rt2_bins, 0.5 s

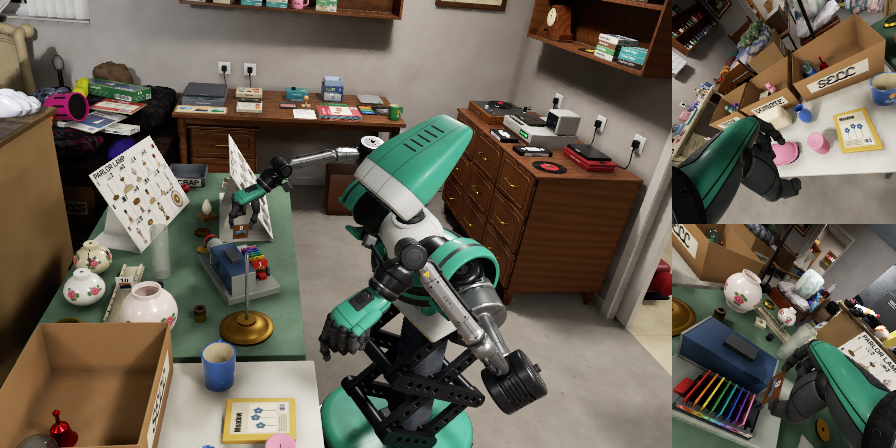R 405 -450 905, 18 1 -98, 98 1 18, 29, tips 15 16 124, 15 76 126, 6 45 63, -10 43 56, -22 42 51. L 478 325 1045, 0 -1 -100, -100 -1 0, 37, tips 15 -11 124, 15 -83 126, 6 -43 74, -10 -40 66, -21 -39 60. Base. Camera 901 957 1701, -46 -76 -46, -88 48 8

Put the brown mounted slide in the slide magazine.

0 114 123 115 127 127 131 217 128 128 128 128 128 128 128 128 128 128 128 128 128 128 128 128 128 128 128 128 128 156 128 128 128 128 128 128 128 128 128 128 128 128 128 128 128 128 128 128
